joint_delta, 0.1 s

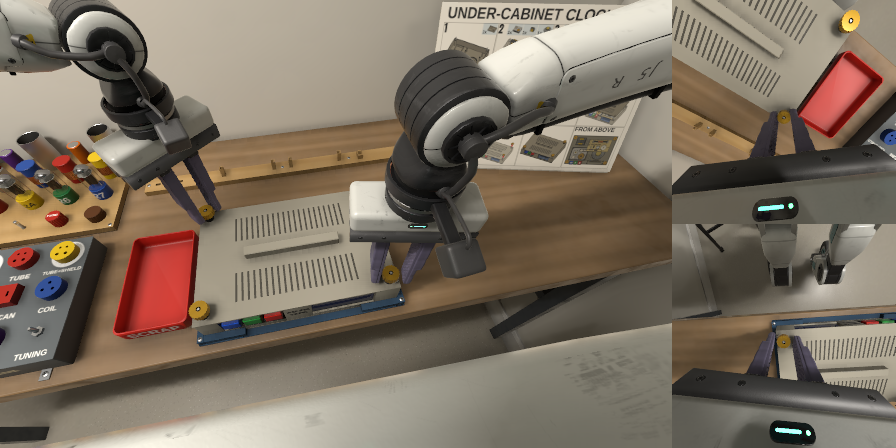R joints 109 37 -106 132 -81 77 103, 305 -122 84, 0 0 -100, 19 98 0, 34. L joints 116 30 -122 99 -70 70 101, 469 152 85, 0 0 -100, -67 74 0, 23. Torso joints 326. Base. Head -10 55. Camera 141 -12 464, 56 -10 -82, -17 -99 0

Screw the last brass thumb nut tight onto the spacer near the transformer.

R501501500500501501500500 L487507518500488512239477 B500500500
